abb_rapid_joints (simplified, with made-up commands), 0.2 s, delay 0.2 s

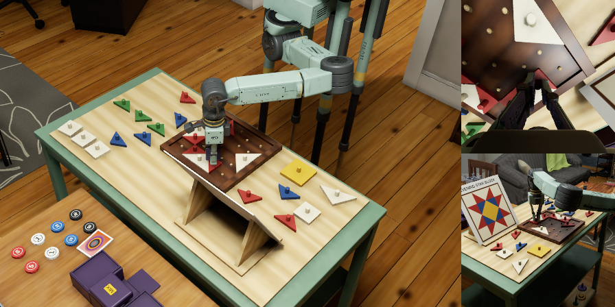R joints -70 106 88 108 74 87 3, 681 116 881, 0 0 -100, 66 75 0, 10. Torso joints 619. Base. Camera 1541 945 2038, -54 -48 -69, -68 73 3
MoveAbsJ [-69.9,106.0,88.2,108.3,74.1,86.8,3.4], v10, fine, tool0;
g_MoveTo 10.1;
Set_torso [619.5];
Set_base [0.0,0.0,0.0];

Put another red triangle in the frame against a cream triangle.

MoveAbsJ [-69.9,105.8,88.5,108.4,74.4,86.5,3.3], v10, fine, tool0;
g_MoveTo 0.6;
Set_base [-0.1,0.0,0.0];
